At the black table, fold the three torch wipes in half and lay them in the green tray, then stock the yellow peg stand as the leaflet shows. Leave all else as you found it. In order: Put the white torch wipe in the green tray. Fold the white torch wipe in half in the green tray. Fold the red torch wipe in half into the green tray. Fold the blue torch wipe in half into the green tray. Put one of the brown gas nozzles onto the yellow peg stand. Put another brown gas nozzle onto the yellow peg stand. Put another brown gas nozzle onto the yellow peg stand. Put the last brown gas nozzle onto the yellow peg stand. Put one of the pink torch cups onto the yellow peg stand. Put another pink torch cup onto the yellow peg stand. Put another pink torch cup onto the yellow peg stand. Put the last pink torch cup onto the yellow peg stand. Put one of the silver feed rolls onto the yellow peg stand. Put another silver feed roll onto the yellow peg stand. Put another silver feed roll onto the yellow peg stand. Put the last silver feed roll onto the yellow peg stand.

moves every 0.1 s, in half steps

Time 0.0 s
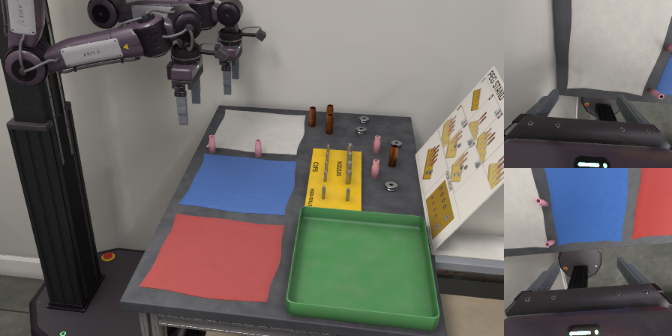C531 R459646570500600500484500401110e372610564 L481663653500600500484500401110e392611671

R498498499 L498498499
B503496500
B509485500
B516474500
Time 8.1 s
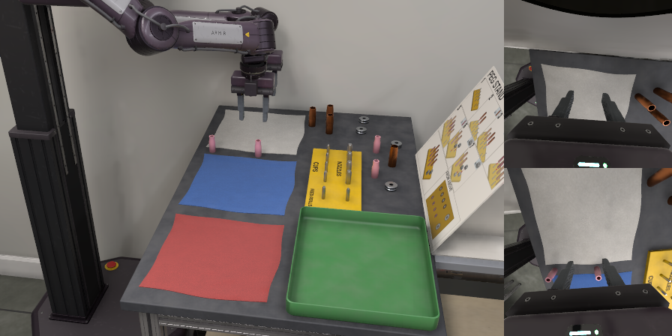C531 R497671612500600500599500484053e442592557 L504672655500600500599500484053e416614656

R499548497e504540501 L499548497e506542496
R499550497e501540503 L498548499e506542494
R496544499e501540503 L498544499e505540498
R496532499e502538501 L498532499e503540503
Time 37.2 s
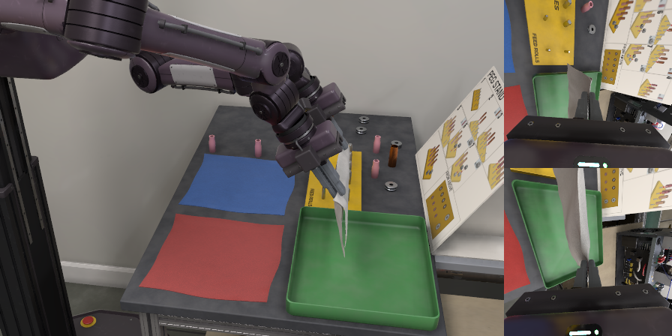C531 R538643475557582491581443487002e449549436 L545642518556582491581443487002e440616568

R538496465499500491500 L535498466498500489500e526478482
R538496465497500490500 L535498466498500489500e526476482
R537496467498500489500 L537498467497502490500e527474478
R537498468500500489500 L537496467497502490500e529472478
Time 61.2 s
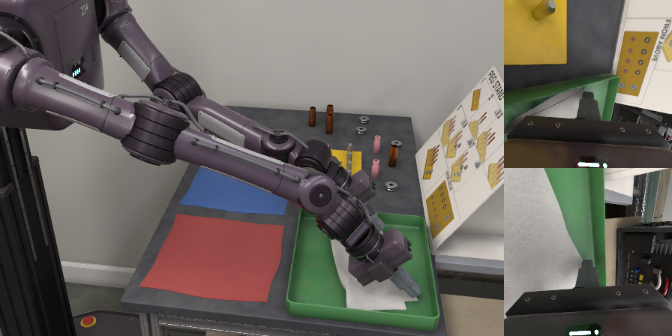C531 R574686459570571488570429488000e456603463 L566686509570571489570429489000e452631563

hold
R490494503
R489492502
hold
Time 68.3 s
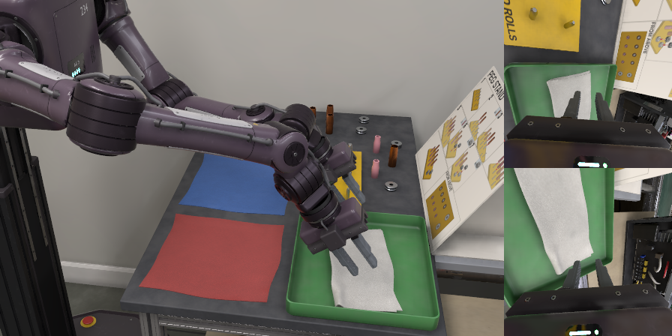C531 R547669457557582490581442487028e446581432 L550668506558581491580441487028e448636566

R469482510501500504500 L473482499501500504500
R483490507 L485490501
hold
hold
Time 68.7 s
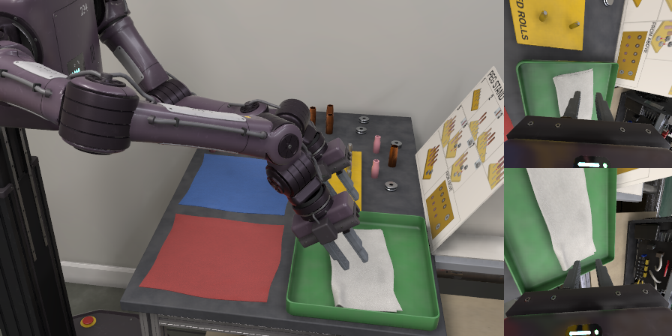C531 R544667458556583490582443487028e445579430 L547667506557582492581442487028e447637567

hold
hold
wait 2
R501500503
hold
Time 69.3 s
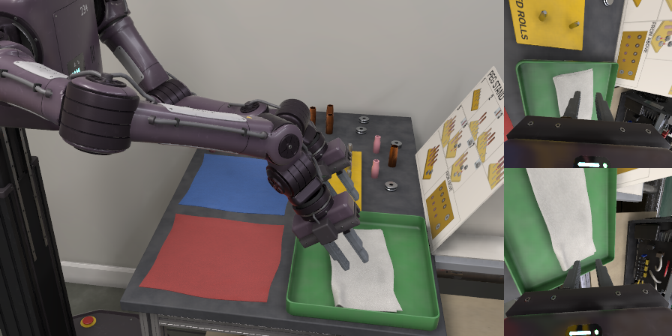C531 R544668458556583490582444487028e445579430 L547667506557582491581442487028e447637567

hold
R499498502
hold
R495498502 L495498502
R483498505501500503500 L486498504501500503500
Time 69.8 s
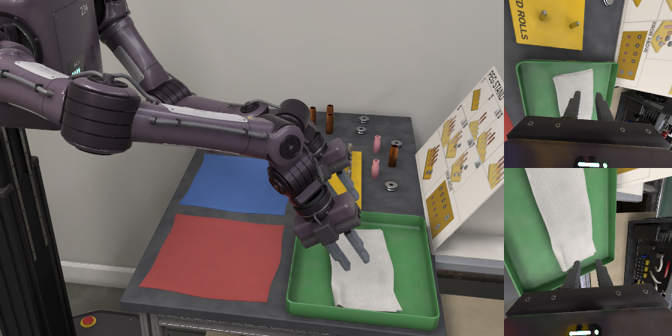C531 R544668458556583491582444487028e445580430 L547667506557582491581442487028e447637567

R468498508501500504504 L473500503500500506504
R454498511502500507500 L460500505501500509500
R443498512501500509507 L449500505501500509507
R436498513502500511500e488490485 L445500506502500511500
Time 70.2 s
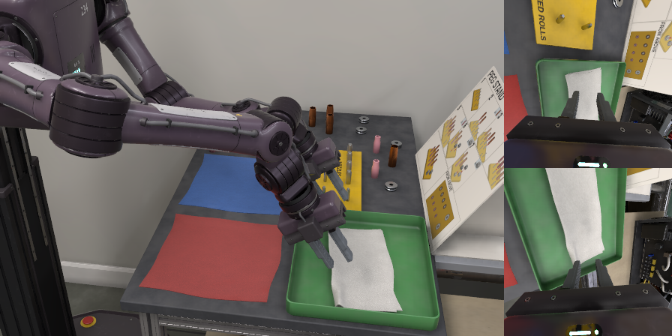C531 R535668460551585491584448487028e442579427 L539667506552585492584447486035e445639569

R433500515502500513510e487490489 L443502505502500513503
R436500513502500513500e491494488 L443502505502500513500
R436502513502500511503e489494488 L445504506502500513503
R438500514502500511500 L445502506502500513500
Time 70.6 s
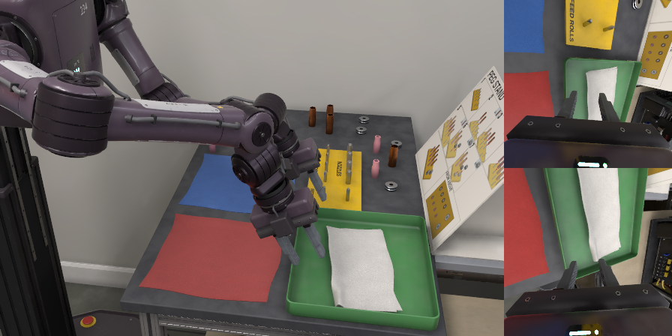C531 R521668462544590493589456486041e438576423 L527668507544590493589456485041e443642572

R441500511502500513503 L445502506502500513503
R445498512502500513500 L449502507502500513500
R445500510502502511500 L451504508502500513500
R447502511502500511500 L451504508502500511500
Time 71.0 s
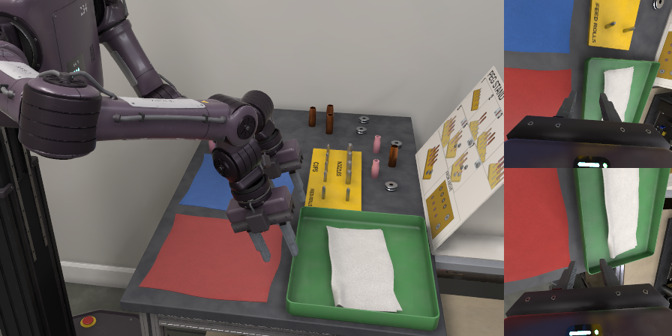C531 R509669464535593494592464485044e435575420 L516669508534594494592465485044e441643575

R450504510502500513500 L452506509502500511503
R450506510502500513500 L454510509502500513500
R452508510502500513504 L454512509502498513500
R452512510502500513500 L454512509502500513500
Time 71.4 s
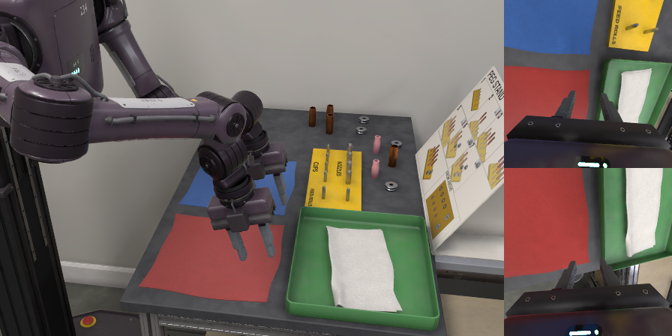C531 R498670466526597496595474484044e433576419 L505671509526597496595474485047e439645577

R454516509502500513505e502502501 L454514509502500513500
R455518507502500511500 L457518508502500511500e481510500
R457520508502500511500e500504500 L457520508502500511503e483518500
R457522508502500513500 L456524510504500514500
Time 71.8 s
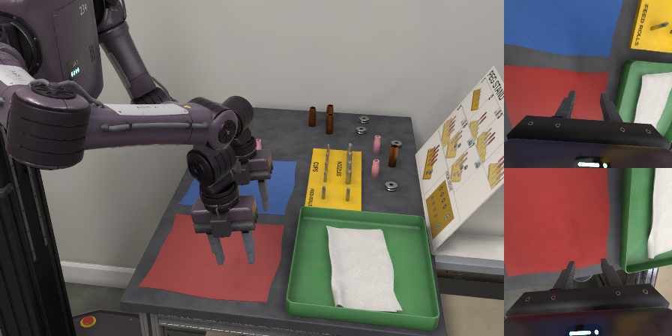C531 R488675468517599498597483484049e432577418 L496675511516599497597483484047e435648579

R462520510502500513500 L459520507502500513505
R459526509502500513500 L461526507502500513500
R462526506502500511503 L461524507502500511500
R466526505502500511500 L463524508502500511500
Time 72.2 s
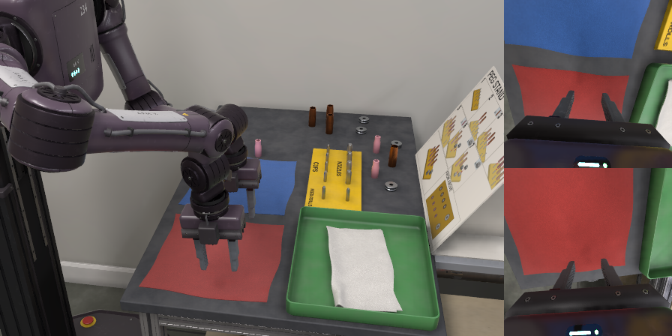C531 R480680469507600499598493484049e433579418 L488680512507600499598493484052e430649579

R471524505502500511504 L469522508500500511500
R477518505501500509500 L476518507501500509500
R486512504500500506500 L483512505502500507500
R492506504 L490506503
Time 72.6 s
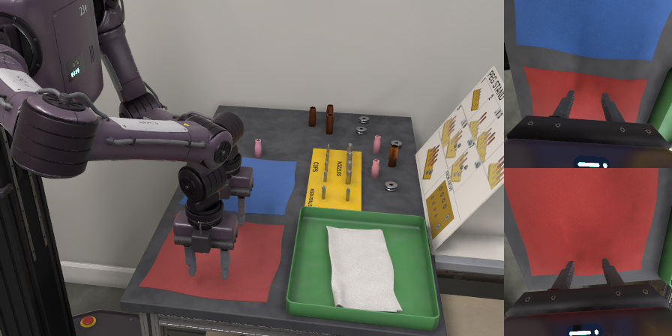C531 R475685469500600500599500484053e434582419 L482685513500600500599500484052e427650579

hold
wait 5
L499500502
R499500502
hold
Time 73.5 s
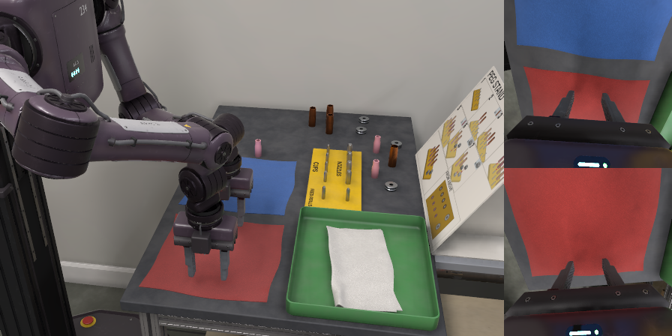C531 R475685470500600500599500484053e434582419 L482685513499600500599501484052e427650579

hold
hold
R497502501 L497504501
R496508501 L498508499
R494510500 L498510499
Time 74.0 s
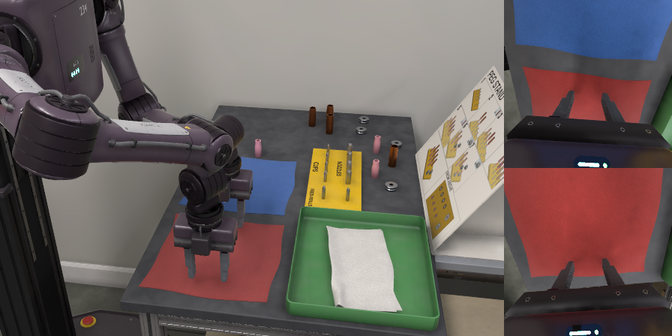C531 R475686469500600500599500484053e434582419 L482686513499600500599501484052e427650579

R494510500 L497512501
R493510502 L497512501499500497500
R493510502 L497510501
R496506501
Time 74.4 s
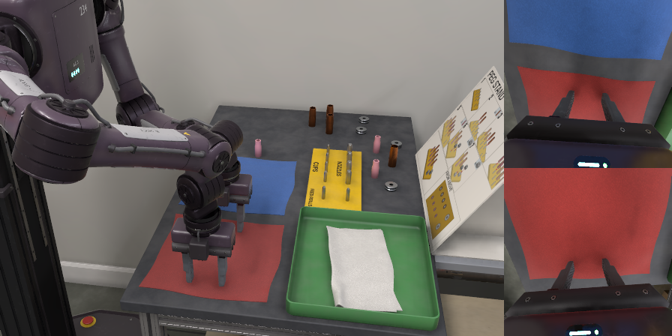C531 R474689469500600500599500484053e434584419 L482689512500600500599500484052e426651579

L497500501
hold
hold
hold
R499500502 L499502502
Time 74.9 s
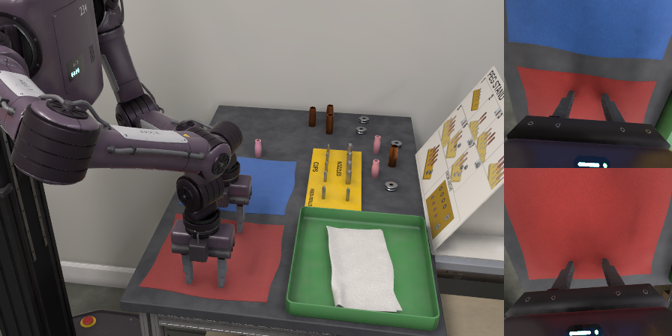C531 R474689469500600500599500484053e433584419 L482689512500600500599500484052e425651578

R499504502 L499504502
R497506503 L497506501
R497504503 L497506503
R497506501 L499506504
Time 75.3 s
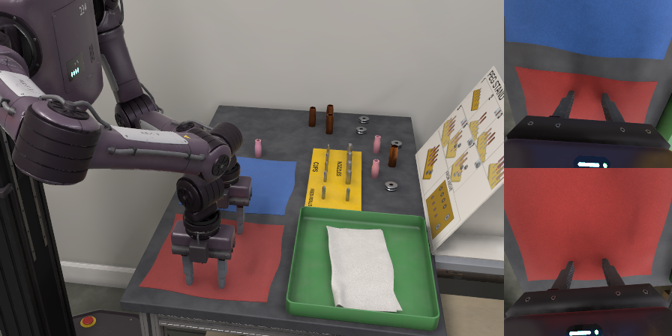C531 R474690469500600500599500484053e434584419 L482690512501600500599499484052e425651578

hold
hold
R497504501500500500494 L499506504500500500496
hold
L497506503500500500496
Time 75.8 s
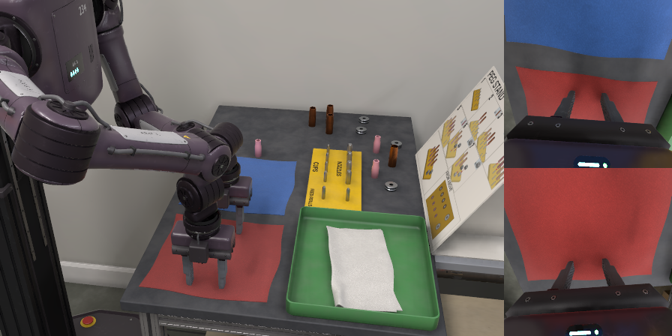C531 R474690469500600500599500484053e434584419 L482690512500600500599500484049e425651578

hold
hold
L499504502
R497506501500500500495 L499504502500500500494
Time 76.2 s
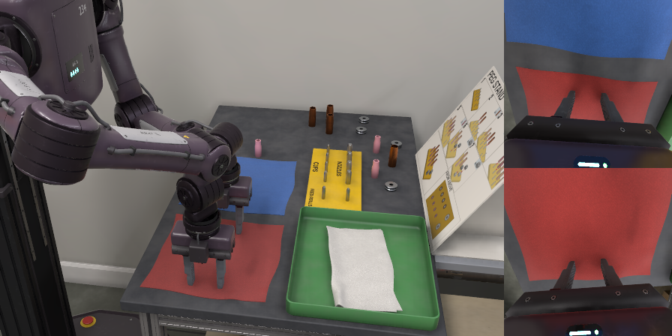C531 R474690469500600500599500484044e434584419 L482690512500600500599500484048e425651578

hold
R497504501 L499506504
hold
R499504502500500500494 L499504504500498500494
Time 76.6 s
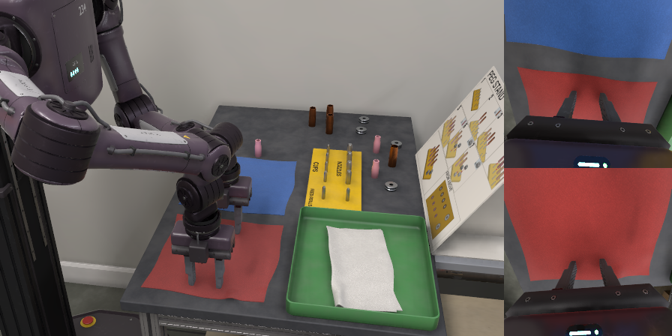C531 R474690469500600500599500484038e434584419 L482690512500600500599500484038e425651578

hold
R497504501500500500494 L499506502500500500495
hold
R497506501500500500495 L499504504500500500494
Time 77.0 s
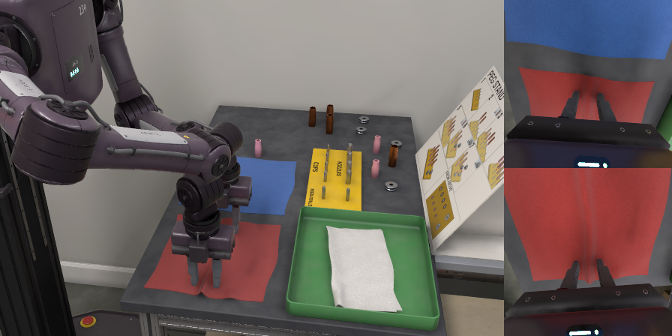C531 R474690469500600500599500484029e434584419 L482690512500600500599500484028e425651578

hold
R497504501500500500494 L499506502500500500495
hold
R499504502500500500495 L499506504500500500495
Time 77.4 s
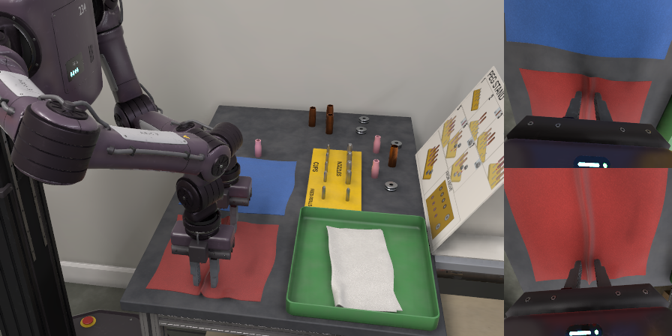C531 R474690469500600500599500484019e434584419 L482690512500600499599500484020e425651578

R499506502 L499504504
R499506502500500500494 L499504504500500500494
R497504501
R497504501500500500495 L501506503500500500495
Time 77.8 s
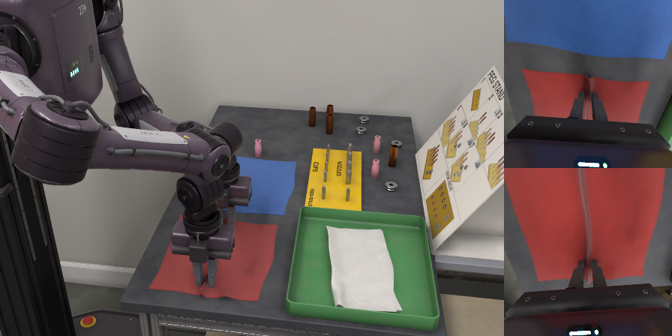C531 R474690469500600500599500484009e434584419 L482690512500600499599500484009e425651578

hold
R497506501500500500497 L499506504502498501497
L499504504
L499504504500500500500
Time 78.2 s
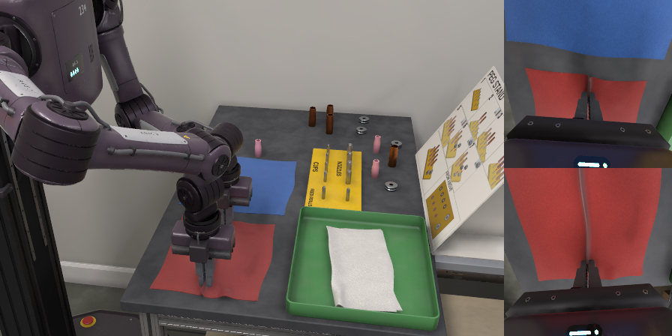C531 R474690469500600500599500484003e434584419 L482690512500600500599500484003e425651578

hold
R497504501 L499506504
hold
hold
R497506501
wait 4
R497504501
L499504504
R497506501
L499506504
hold
R497504501
hold
R497506501
hold
L499504504
hold
L499506504
R497504501
hold
hold
R497506501
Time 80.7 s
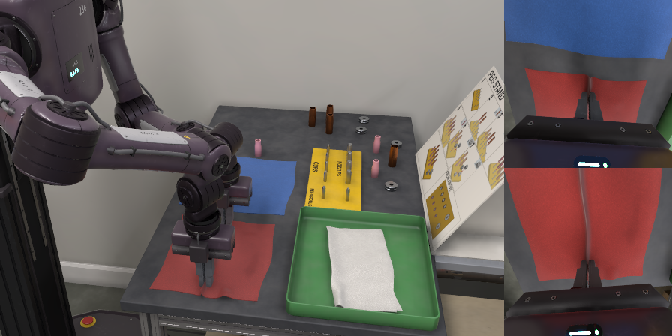C531 R474690469500600500599500484003e434584419 L482690512500600500599500484003e425651578

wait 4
R497504501
hold
R497506501 L499504504
hold
L499506504500500500495
hold
R497504501
hold
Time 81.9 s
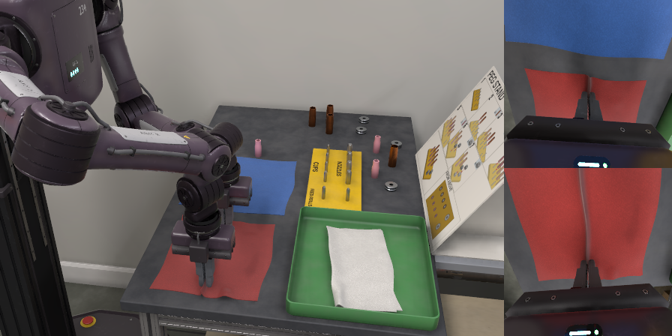C531 R474690469500600500599500484003e434584419 L482690512500600500599500484002e425651578

R497506501
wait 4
R497504501
L499504504
R497506501
L499506504
hold
R497504501
hold
R497506501
hold
hold
hold
R497504501 L499502504
R497502501 L497500503
R499496502 L497496503
